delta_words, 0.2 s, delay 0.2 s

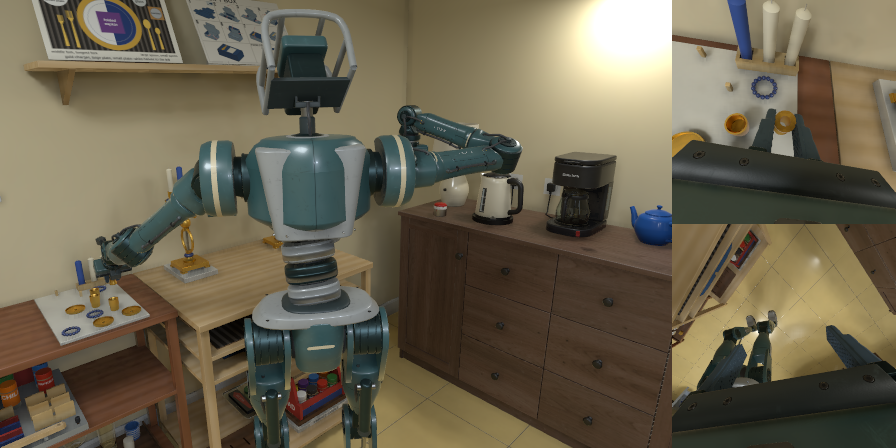R 220 287 1399, 0 100 0, 99 0 16, 110. L -797 621 1470, -41 71 58, 82 0 58, 23. Base. Camera 696, 0 28 96, 100 2 0

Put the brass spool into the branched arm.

R right 0 L right 16 up 96 away 5 cw 1 close 10 B500500500
